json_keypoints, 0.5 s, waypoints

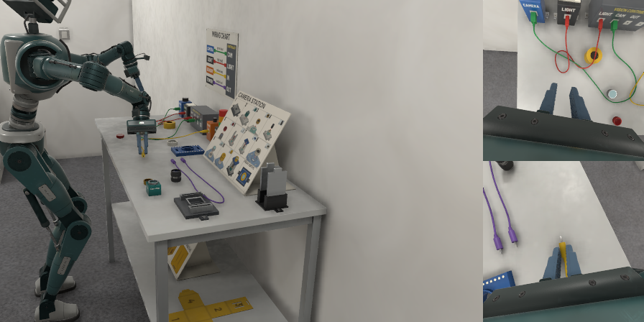R 379 -398 33, -7 -48 -87, -99 16 -1, 12. L 487 165 174, 34 -7 -94, -18 -98 1, 26. Base. Camera 68 -2061 572, 38 87 -32, 92 -39 4
{"right": {"points": [387.6, -340.0, 138.1, 394.9, -400.7, 33.6, 363.9, -395.5, 33.2]}, "left": {"points": [446.3, 173.1, 286.3, 483.2, 142.7, 173.9, 491.4, 187.4, 173.7]}, "base": [0.0, 0.0, 0.000]}

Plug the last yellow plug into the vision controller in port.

{"right": {"points": [420.7, -281.4, 258.4, 442.9, -338.6, 154.8, 423.2, -342.3, 154.6]}, "left": {"points": [445.9, 173.3, 286.5, 483.0, 142.8, 174.1, 491.1, 187.6, 173.9]}, "base": [0.2, 0.0, 0.000]}
